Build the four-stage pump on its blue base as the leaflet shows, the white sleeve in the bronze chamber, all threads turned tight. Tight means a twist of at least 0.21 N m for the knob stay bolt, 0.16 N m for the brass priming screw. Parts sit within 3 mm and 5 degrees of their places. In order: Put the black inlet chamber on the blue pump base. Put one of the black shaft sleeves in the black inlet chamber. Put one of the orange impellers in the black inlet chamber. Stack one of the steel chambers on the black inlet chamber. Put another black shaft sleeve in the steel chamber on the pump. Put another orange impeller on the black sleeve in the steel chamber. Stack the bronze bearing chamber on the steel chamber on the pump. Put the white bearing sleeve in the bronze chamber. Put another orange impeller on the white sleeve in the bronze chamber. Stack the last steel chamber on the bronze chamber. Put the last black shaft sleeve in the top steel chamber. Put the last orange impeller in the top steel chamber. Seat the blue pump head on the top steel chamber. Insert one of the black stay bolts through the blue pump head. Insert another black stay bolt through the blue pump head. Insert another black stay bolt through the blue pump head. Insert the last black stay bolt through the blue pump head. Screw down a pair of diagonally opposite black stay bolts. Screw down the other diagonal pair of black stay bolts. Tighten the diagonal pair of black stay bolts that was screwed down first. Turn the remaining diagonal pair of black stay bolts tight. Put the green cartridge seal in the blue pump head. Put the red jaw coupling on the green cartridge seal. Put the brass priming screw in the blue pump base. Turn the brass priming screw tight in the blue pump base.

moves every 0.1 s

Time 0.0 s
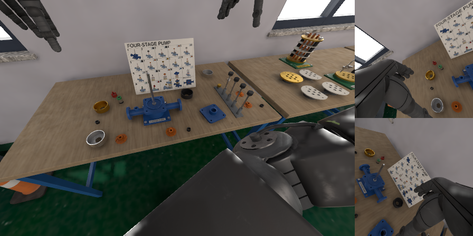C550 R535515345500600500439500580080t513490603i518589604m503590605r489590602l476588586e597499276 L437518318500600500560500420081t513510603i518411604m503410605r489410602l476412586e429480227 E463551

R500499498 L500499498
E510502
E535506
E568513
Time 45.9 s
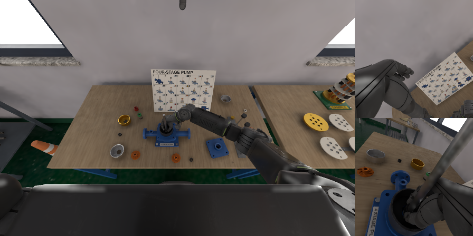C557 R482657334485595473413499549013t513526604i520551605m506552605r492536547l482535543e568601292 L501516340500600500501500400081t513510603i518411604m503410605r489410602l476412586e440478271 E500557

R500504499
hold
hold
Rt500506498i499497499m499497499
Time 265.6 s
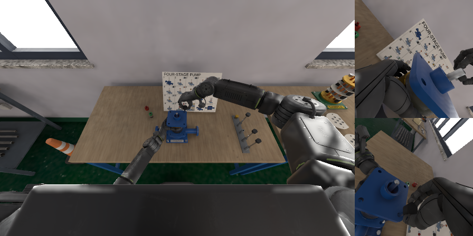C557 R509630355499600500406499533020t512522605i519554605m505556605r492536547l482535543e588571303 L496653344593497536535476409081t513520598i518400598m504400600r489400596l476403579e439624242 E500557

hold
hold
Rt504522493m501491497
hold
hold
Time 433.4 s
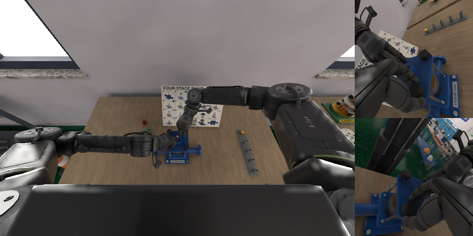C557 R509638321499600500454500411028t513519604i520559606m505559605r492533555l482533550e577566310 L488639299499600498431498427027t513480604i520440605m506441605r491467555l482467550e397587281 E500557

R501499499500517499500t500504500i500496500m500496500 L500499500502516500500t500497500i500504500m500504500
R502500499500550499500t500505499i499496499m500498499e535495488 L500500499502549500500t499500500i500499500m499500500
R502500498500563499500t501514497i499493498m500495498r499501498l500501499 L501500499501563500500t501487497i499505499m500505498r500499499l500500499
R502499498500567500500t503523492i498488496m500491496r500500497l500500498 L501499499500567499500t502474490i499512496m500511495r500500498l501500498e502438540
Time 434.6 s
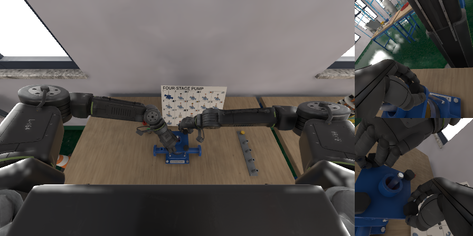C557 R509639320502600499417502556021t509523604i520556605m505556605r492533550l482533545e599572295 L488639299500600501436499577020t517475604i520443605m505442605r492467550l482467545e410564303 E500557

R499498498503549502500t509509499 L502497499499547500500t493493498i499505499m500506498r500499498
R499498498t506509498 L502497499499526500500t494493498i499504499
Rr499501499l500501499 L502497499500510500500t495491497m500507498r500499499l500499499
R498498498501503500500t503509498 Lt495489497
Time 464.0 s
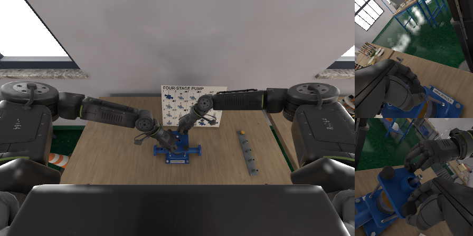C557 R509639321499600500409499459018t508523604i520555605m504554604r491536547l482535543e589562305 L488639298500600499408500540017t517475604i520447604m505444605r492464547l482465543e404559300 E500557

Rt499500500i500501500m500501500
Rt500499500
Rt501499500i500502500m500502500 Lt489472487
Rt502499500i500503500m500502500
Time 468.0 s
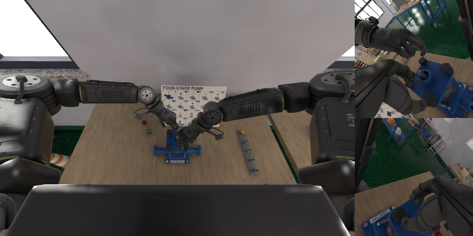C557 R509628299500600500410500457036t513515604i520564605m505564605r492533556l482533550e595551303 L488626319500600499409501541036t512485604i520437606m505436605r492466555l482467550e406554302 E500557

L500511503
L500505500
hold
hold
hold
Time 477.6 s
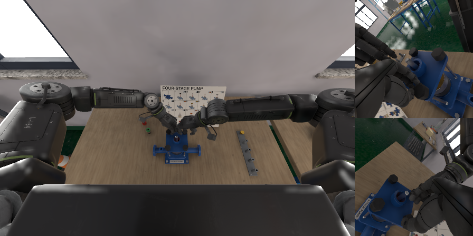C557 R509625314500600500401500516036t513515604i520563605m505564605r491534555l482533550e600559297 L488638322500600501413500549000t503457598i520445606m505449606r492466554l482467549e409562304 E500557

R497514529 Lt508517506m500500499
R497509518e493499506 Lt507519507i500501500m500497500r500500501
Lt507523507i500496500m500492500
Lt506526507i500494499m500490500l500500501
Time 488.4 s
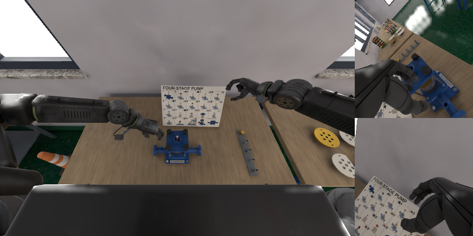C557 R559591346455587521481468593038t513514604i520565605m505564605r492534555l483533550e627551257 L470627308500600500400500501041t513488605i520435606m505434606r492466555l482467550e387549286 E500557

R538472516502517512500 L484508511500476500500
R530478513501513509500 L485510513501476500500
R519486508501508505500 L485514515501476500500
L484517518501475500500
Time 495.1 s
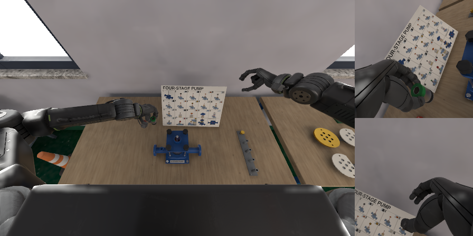C557 R569584351450582529498466594038t513514604i520565605m505564605r492534555l483533550e628549252 L468626333500600501444501417021t513479604i521445606m505446605r492464547l482465543e387565283 E500557

L546465468499522500500
L548476467499523500500
L548487467500524500500
L544494469500522500500
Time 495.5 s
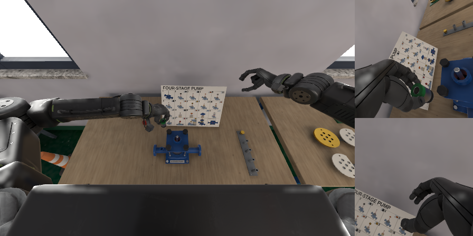C557 R569584351450582529498466594038t513514604i520565605m505564605r492534555l483533550e628549252 L483617323500600500425500434021t513479604i521445606m505445605r492464547l482465543e393563291 E500557

L537499473500519499500e524500521
L526500480500513499500e518500515
Le510500508
hold
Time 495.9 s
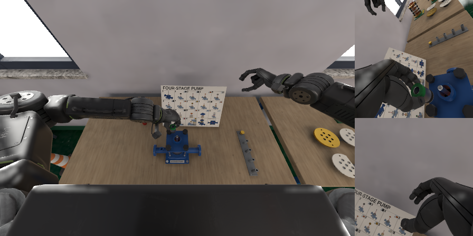C557 R569584351450582529498466594038t513514604i520565605m505564605r492534555l483533550e628549251 L494617316500600501415500448021t513479604i521445606m505445605r492464547l482465543e399563296 E500557

L500500498499501500500
hold
L499499499
hold
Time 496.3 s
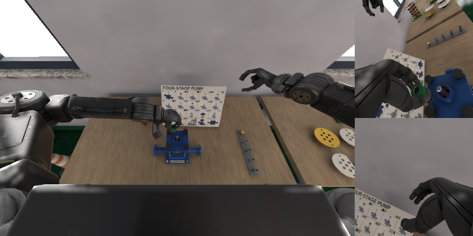C557 R569584351450582529498466594038t513514604i520565605m505564605r492534555l483533550e628549252 L494617316500600500414500449021t513479604i521445606m505445605r492464547l482465543e400563297 E500557

L500499497t502487497i498508498m500505498
L505501491501500498500t503482495i498511497m500508497
L509502485501500497500t503481494i498512496m500508496
L510504483t502480494
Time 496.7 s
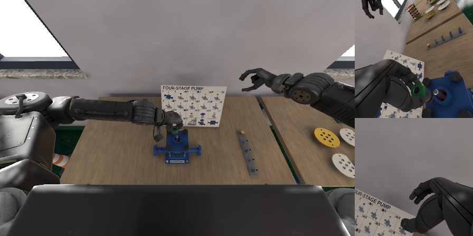C557 R569584351450582529498466594038t513514604i520565605m505564605r492534555l483533550e628549252 L496617313502600500414502449020t513478604i520446606m505446605r492464547l482465543e400564297 E500557

L508505486500500498500
L505507490
L502508495500500499500
L500508498
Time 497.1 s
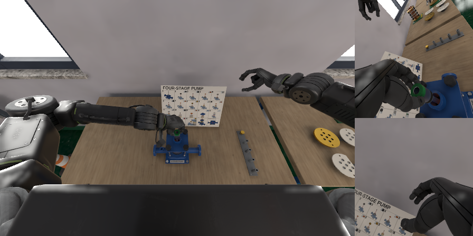C557 R569584351450582529498466594038t513514604i520565605m505564605r492534555l483533550e628549252 L498620310503600500414503449020t512478605i520446606m505446605r492464547l482465543e401568297 E500557

L499507499
hold
L499502498
hold
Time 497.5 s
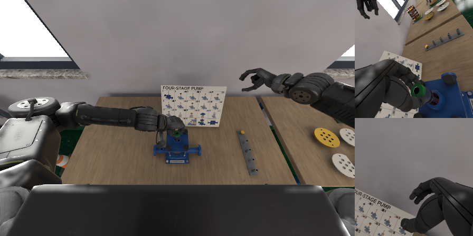C557 R569584351450582529498466594038t513514604i520565605m505564605r492534555l483533550e628549252 L498621310503600500414503449020t512478605i520446606m505446605r492464547l482465543e402569297 E500557

hold
hold
L499509499
L499519499
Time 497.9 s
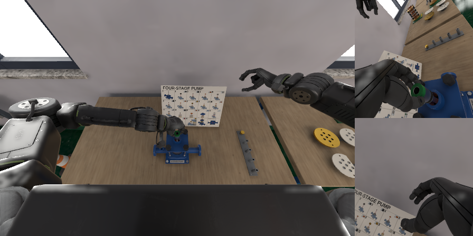C557 R569584351450582529498466594038t513514604i520565605m505564605r492534555l483533550e628549252 L498623310503600500414503449020t512478605i520446606m505446605r492464547l482465543e402569296 E500557

L499527499
L499529499
L499524498
L499519498
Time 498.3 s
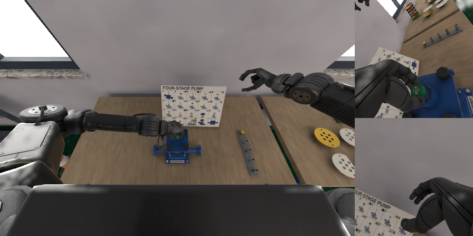C557 R569584351450582529498466594038t513514604i520565605m505564605r492534555l483533550e628549252 L498632310503600500414503449020t512478604i520446606m505446605r492464547l482465543e402575295 E500557

L499513498
L499510499
hold
hold
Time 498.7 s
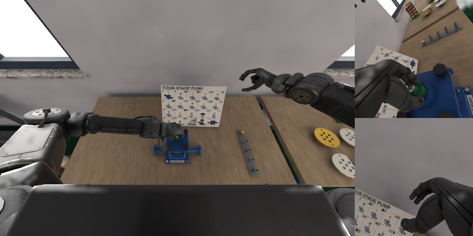C557 R569584351450582529498466594038t513514604i520565605m505564605r492534555l483533550e628549252 L498635310503600500414503449020t512478604i520446606m505446605r492464547l482465543e403577294 E500557

hold
L498500499t503485496i498509497m500505498
Lt501495499i499503499m500502499
Lt500501500i500499500m500499500
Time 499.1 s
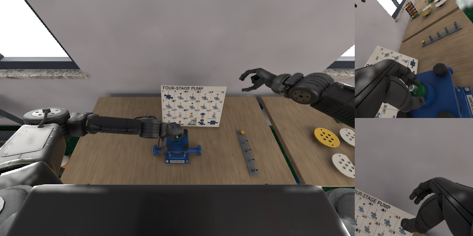C557 R569584351450582529498466594038t513514604i520565605m505564605r492534555l483533550e628549252 L498635311503600500414503449021t512479605i520445606m505445605r492464547l482465543e403577294 E500557

Lt500502500i500499500m500499500
Lt500502500i500499500m500498500
Lt500502500i500498500m500498500
Lt500505500i500493500m500494500r500501501l500500501
Lt500504500i500493499m500494500r500500503l501502502
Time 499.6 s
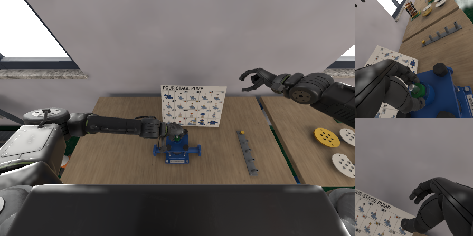C557 R569584351450582529498466594038t513514604i520565605m505564605r492534555l483533550e628549252 L498635311503600500414503449028t512482605i521441606m505442605r492464547l482465543e403577294 E500557

Li500495499r500500504l500501504
Lt501500500i499499500m501498500r500501503l500501503
L500498499r500502504
L500490499l500500501e500492504
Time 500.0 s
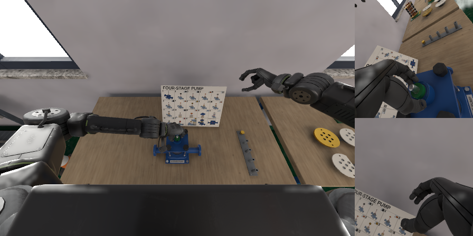C557 R569584351450582529498466594038t513514604i520565605m505564605r492534555l483533550e628549252 L498635311503600500414503449034t512484605i520437606m505437605r492465552l482467547e403577294 E500557

L499479498r500501503l500500501e499486506
L499469498
L497463500t500503500i500498500m500497500r500500502l500500501
L491460506500497500500t500505500i500495500m500495500l501500501
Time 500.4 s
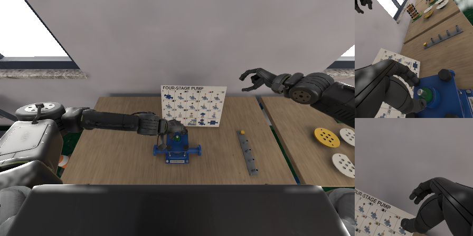C557 R569584351450582529498466594038t513514604i520565605m505564605r492534555l483533550e628549252 L498627310503600501414503449035t513484605i520437606m506437605r492466555l481467548e402572296 E500557

L481463513500494500500l501500501
L469478524500490500500l500500501
L460496532500486500500l500500501
L454510538499484501500l500500501
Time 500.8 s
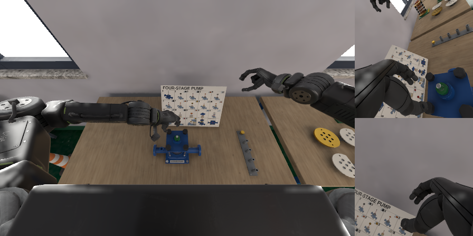C557 R568584351450581529498466594038t513514604i520565605m505564605r492534555l483533550e628549252 L490618317503600501420503441043t513488605i520432606m506433605r492466556l482467549e395565293 E500557

L451516540499483501500e479494480
L450517541500482501500
L450517541500482501500l500500501
L451517541500482501500
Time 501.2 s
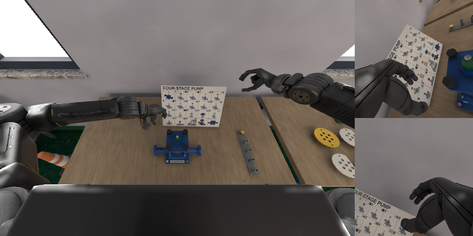C557 R569585351450582529498466594038t513514604i520565605m505564605r492534555l483533550e628550252 L474624331502600500433502426044t513489605i520432606m506433605r492466556l482467550e389564286 E500557

L451516540500482501500
L453516539501483501500
L456515536501484501500
L464512530501487501500
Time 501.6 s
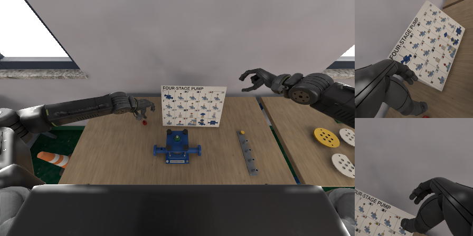C557 R569585351450582529498466594038t513514604i520565605m505564605r492534555l483533550e628549252 L458630344502600500449501414044t513489605i520432606m506433605r492466556l482467550e386565282 E500557

L472509523501490501500
L483505513500494501500
hold
L497500501
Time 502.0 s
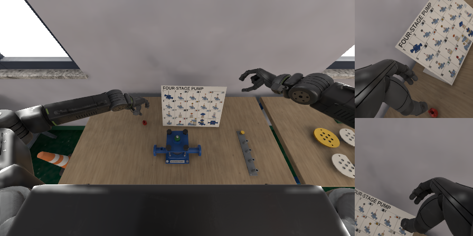C557 R569585351450582529498466594038t513514604i520565605m505564605r492534555l483533550e628549251 L451632350501600500457500410044t513489605i520432606m506433605r492466556l482467550e386565282 E500557

hold
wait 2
R499500499 L500501499
R499505499e500506502 L500506499e501504502
R499512499e500513501 L500513499e501511502
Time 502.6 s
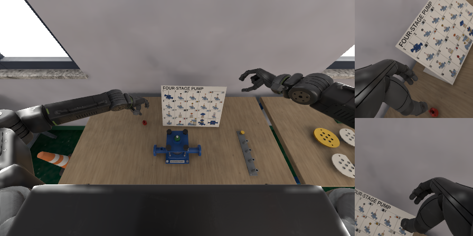C557 R569585351450582529498466594038t513514604i520565605m505564605r492534555l483533550e628550252 L451633351500600500457500410044t513489605i520432606m506433605r492466556l482467550e386565282 E500557

R499521499e500520501 L500520499e501519502
R500528499e500524502 L500527499e501525501
R500529499e500526502 L500529499e501527501
R499528498e500527501 L500528499e501527501
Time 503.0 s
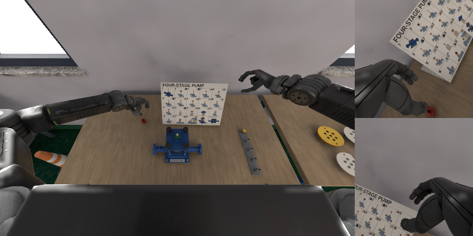C557 R569586351450582529498466594038t513514604i520565605m505564605r492534555l483533550e628550252 L451634351501600500457500410044t513489605i520432606m506433605r492466556l482467550e387565282 E500557

R499525498e500527501 L500526498e500527501
R499527498e500528501 L500527498e500528500
R499527499e500528501 L499528498e500528500
R499527499e500528502 L499528499e501528501
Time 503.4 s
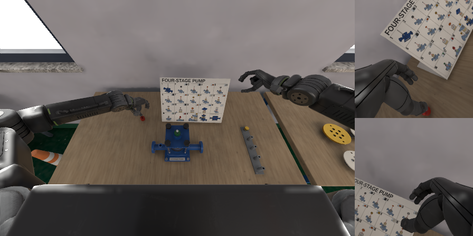C557 R569586351450582529498466594038t513514604i520565605m505564605r492534555l483533550e628549252 L451634350501600500457500410044t513489605i520432606m506433605r492466556l482467550e387565282 E500557

R499526499e500528501 L499527499e501527501
R500526499e500527501 L500526499e500527501
R500527499e500528501 L500527499e501528501
R500526499e500528501 L500526499e500528501
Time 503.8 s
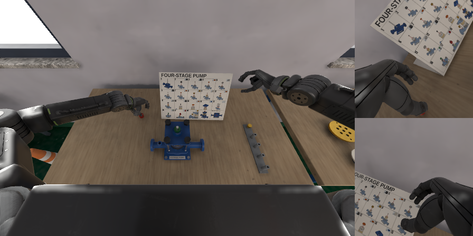C557 R569586351450582529498466594038t513514604i520565605m505564605r492534555l483533550e628549252 L451634350501600500457500410044t513489605i520432606m506433605r492466556l482467550e387565282 E500557

R499528498e500529501 L500527499e500529500
R499526498e500529501 L500525499e500528500
R499521499e500528500 L499521499e499525500
R500514499e500520501 L499514499
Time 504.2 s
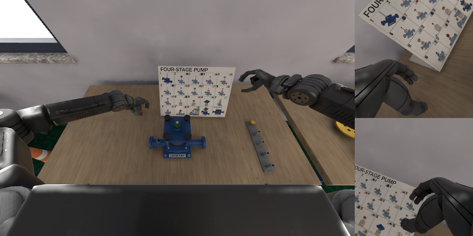C557 R569585351450582529498466594038t513514604i520565605m505564605r492534555l483533550e628549252 L451633350500600500457500410044t513489605i520432606m506433605r492466556l482467550e386565282 E500557

hold
hold
hold
L491504507500496500500
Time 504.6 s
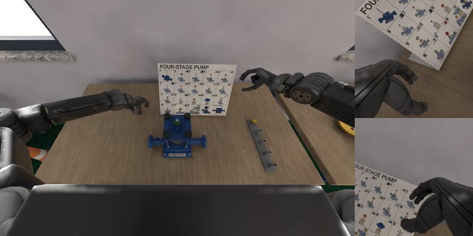C557 R569584351450582529498466594038t513514604i520565605m505564605r492534555l483533550e628549252 L451632351501600500457500410044t513489605i520432606m506433605r492466556l482467550e386564282 E500557

R499500499 L481507515500493500500
L470511525500489500500
L464513529501487500500
L466512528501487500500
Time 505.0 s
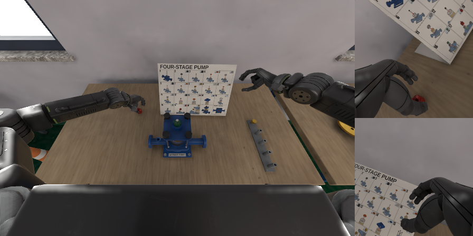C557 R569584351450582529498466594038t513514604i520565605m505564605r492534555l483533550e628549252 L443635357501600500466500406044t513489605i520432606m506433605r492466556l482467550e387565283 E500557

L472509523501489500500
L482505514
L490502507500496501500
hold
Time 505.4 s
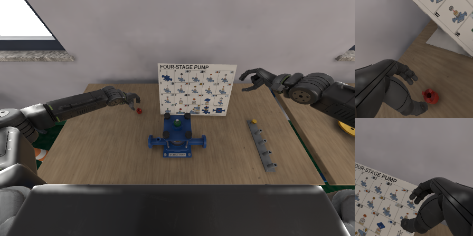C557 R569584351450582529498466594038t513514604i520565605m505564605r492534555l483533550e628549252 L435638363501600500475500403044t513489605i520432606m506433605r492466556l482467550e388566284 E500557

L499500500
hold
hold
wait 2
L501499498
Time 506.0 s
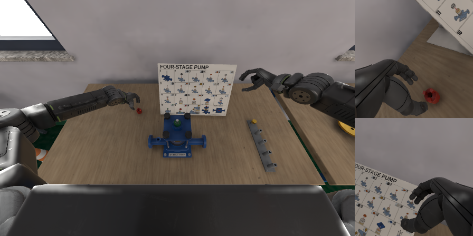C557 R569584351450582529498466594038t513514604i520565605m505564605r492534555l483533550e628549252 L435638364500600500476500403044t513489605i520432606m506433605r492466556l482467550e388566284 E500557

hold
hold
hold
L500508501
L500517502
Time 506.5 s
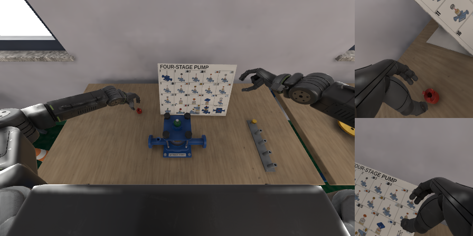C557 R569584351450582529498466594038t513514604i520565605m505564605r492534555l483533550e628549252 L435638364500600500476500403044t513489605i520432606m506433605r492466556l482467550e388567284 E500557

L500525503
L500528502
L500527501
L500523500501501500500e508509505
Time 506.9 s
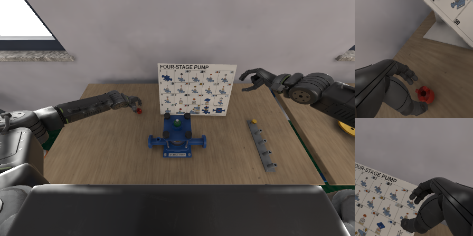C557 R569584351450582529498466594038t513514604i520565605m505564605r492534555l483533550e628549252 L436647365500600500476500403044t513489605i520432606m506433605r492466556l482467550e391571286 E500557

L500518499
L500513499
L499508499500500500500
L499504499
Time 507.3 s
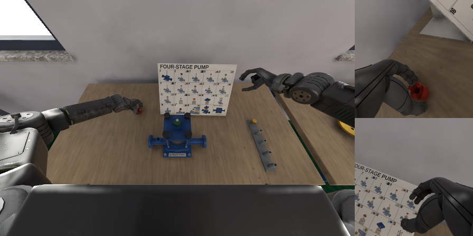C557 R569584351450582529498466594038t513514604i520565605m505564605r492534555l483533550e628549252 L436652365500600501475501403044t513489605i520432606m506433605r492466556l482467550e393573287 E500557

hold
Lt500497500i500503500m500503500
Lt500495500i500505500m500505500
Li500505500
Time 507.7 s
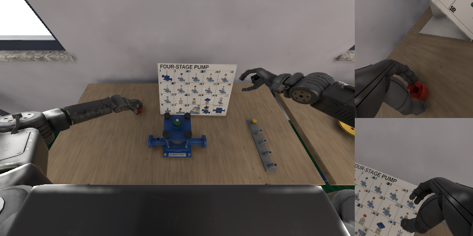C557 R569584351450582529498466594038t513514604i520565605m505564605r492534555l483533550e628549252 L435652365500600500475500403040t513487605i520435606m506435605r492466556l482467550e393573287 E500557

Lt500495500i500506500m500505500
Lt500496500i500506500m500505500
Lt500496500i500506500
Lt500496500i500507499m500505500
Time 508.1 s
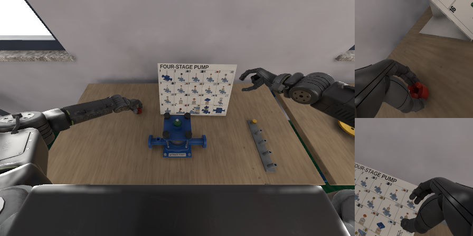C557 R569584351450582529498466594038t513514604i520565605m505564605r492534555l483533550e628549252 L435652365500600500475500403029t513482605i520441606m506441605r492466556l482467550e393573287 E500557

Lt500500499i500502499m500505500
hold
Lt500495499i500503499m500500499
Lt501489498i500505499m500501499r500500498l501500498
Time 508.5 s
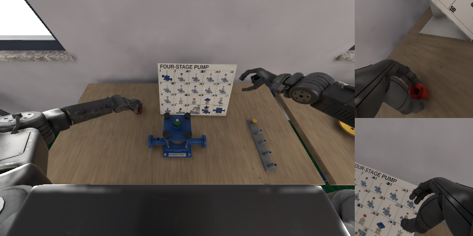C557 R569584351450582529498466594038t513514604i520565605m505564605r492534555l483533550e628549252 L435652365500600500475500403028t513484604i520443605m506444605r492466556l482467550e393573287 E500557

Lt501490499m500500499
Lt501492499m500502499r500500497
Ll500500498
Lr500500498l500500498
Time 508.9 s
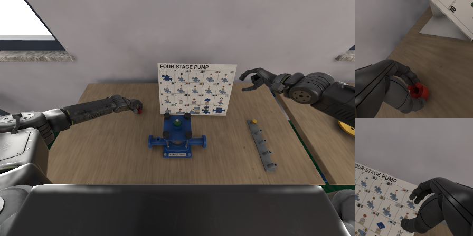C557 R569584351450582529498466594038t513514604i520565605m505564605r492534555l483533550e628549252 L435652365500600500475500403026t513481604i521443605m506443605r492466553l482467548e393573287 E500557

Lr500500498
Lr500500498l500500498
Lt501492499i499506499m499503500r500500498
Ll500499498
L500494499r500499498
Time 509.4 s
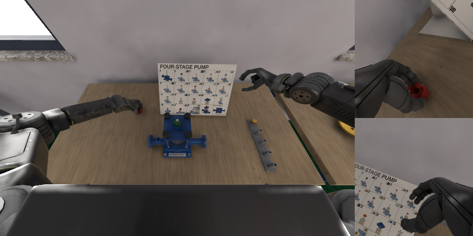C557 R569584351450582529498466594038t513514604i520565605m505564605r492534555l483533550e628549252 L436652365500600500475500403026t513482605i520443605m505443605r492467550l482466545e393573287 E500557

L500484499m500503499
L499472498t501491499l500499499
L498462496t501491498r500499499
L497453494500502499500
